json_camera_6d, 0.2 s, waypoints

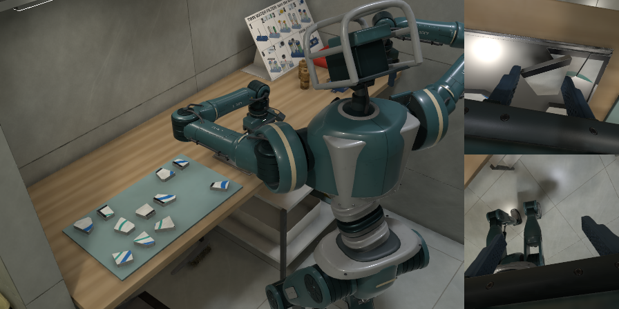R 460 -219 1550, 6 80 59, 93 -26 27, 110. L 97 -39 1694, 6 80 59, -74 43 -52, 59. Base. Camera 1033, -6 -80 -59
{"right": {"position": [0.460, -0.219, 1.550], "rotation": [-0.371, -0.533, 0.761, 0.927, -0.264, 0.267], "gripper": 0.110}, "left": {"position": [0.097, -0.039, 1.694], "rotation": [0.675, 0.405, -0.618, -0.736, 0.435, -0.519], "gripper": 0.059}, "base": [0.000, 0.000, 0.000]}

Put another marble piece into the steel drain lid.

{"right": {"position": [0.460, -0.218, 1.549], "rotation": [-0.372, -0.532, 0.761, 0.927, -0.264, 0.268], "gripper": 0.110}, "left": {"position": [0.127, -0.046, 1.708], "rotation": [0.406, 0.522, -0.750, -0.912, 0.284, -0.296], "gripper": 0.054}, "base": [-0.001, 0.000, 0.000]}
